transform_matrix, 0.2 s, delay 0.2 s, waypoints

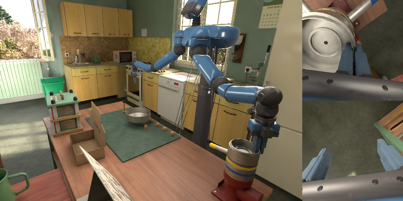R 469 -698 954, 0 0 -100, 0 100 0, 94. L 57 869 1040, -3 1 -100, -95 30 4, 8. Base. Camera 576 1397 1453, -14 -93 -34, -99 14 2
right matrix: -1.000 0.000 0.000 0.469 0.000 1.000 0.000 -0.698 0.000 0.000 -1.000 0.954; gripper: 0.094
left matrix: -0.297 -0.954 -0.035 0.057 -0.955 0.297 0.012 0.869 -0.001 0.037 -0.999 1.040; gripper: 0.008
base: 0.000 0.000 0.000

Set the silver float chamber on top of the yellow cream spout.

right matrix: -1.000 0.000 0.000 0.469 0.000 1.000 0.000 -0.698 0.000 0.000 -1.000 0.953
left matrix: -0.297 -0.954 -0.033 0.057 -0.955 0.297 0.011 0.869 -0.001 0.035 -0.999 1.034; gripper: 0.020
